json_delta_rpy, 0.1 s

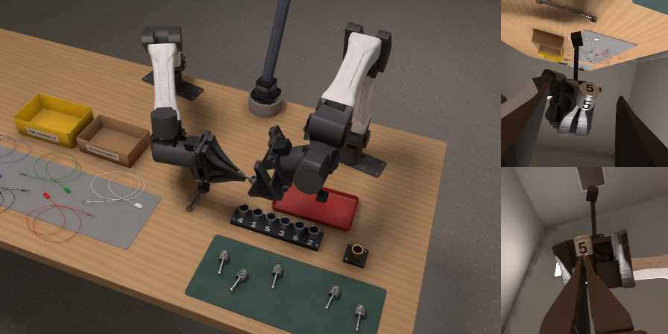R 417 170 164, -19 97 13, -98 -20 6, 4. L 405 209 165, 18 -86 -47, 97 23 -4, 75. Camera 1105 586 1017, -61 -35 -71, -52 86 2

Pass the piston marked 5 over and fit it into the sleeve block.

{"right": {"position": {"x": -1.0, "y": 5.1, "z": -6.4}, "rotation": {"roll": -2.1, "pitch": 0.3, "yaw": -1.1}, "grip": 0.01}, "left": {"position": {"x": -1.7, "y": 7.2, "z": -0.5}, "rotation": {"roll": 2.0, "pitch": -0.1, "yaw": 0.3}}}
